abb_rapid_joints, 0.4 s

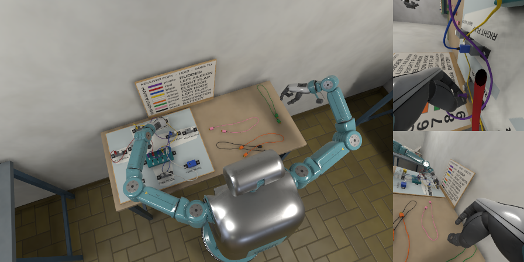R joints 93 81 -53 90 123 -82 -22, 471 -392 243, -3 31 -95, 75 63 18, 15, tips 15 25 125, 15 68 126, 7 43 74. L joints 91 54 -87 80 111 -29 -87, 691 276 60, 71 5 -70, -14 99 -7, 0, tips 15 -39 123, 16 -57 125, 7 -45 63. Torso joints 229. Base. Camera -41 268 1356, 41 -13 -90, -34 -94 -2
T_ROB_R: MoveAbsJ [92.7,80.8,-53.0,89.8,122.9,-82.1,-21.5], vmax, fine, tool0;
T_ROB_R: g_MoveTo 15.1;
T_ROB_R: Set_thumb [15.1,25.4,124.6];
T_ROB_R: Set_index [15.5,67.7,125.6];
T_ROB_R: Set_middle [6.7,43.2,74.0];
T_ROB_L: MoveAbsJ [90.8,53.8,-86.6,79.7,110.8,-28.5,-86.8], vmax, fine, tool0;
T_ROB_L: g_MoveTo 0.0;
T_ROB_L: Set_thumb [15.4,-39.0,123.4];
T_ROB_L: Set_index [16.0,-57.0,125.1];
T_ROB_L: Set_middle [6.6,-44.7,63.1];
Set_torso [228.9];
Set_base [0.0,0.0,0.0];

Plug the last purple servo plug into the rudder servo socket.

T_ROB_R: MoveAbsJ [92.8,80.4,-53.0,89.7,122.6,-82.1,-21.3], vmax, fine, tool0;
T_ROB_R: g_MoveTo 14.9;
T_ROB_R: Set_thumb [15.5,24.8,124.4];
T_ROB_R: Set_index [14.8,67.3,125.5];
T_ROB_R: Set_middle [6.6,43.2,74.1];
T_ROB_L: MoveAbsJ [94.1,52.7,-92.2,79.3,107.9,-29.3,-86.2], vmax, fine, tool0;
T_ROB_L: g_MoveTo 0.6;
T_ROB_L: Set_thumb [22.2,-73.6,104.5];
T_ROB_L: Set_index [24.0,-20.0,102.1];
T_ROB_L: Set_middle [6.6,-44.7,63.8];
